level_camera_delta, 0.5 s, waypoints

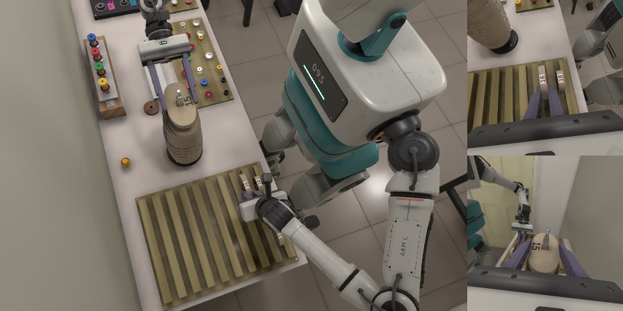R -73 781 480, 31 34 -89, -94 0 -33, 70. L 134 1035 317, -17 86 47, 94 0 33, 15. Base. Camera 1057, 8 92 40, 100 -8 0

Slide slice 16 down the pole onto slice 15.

R499517500500500500521 L500500500500500500495 B500500500
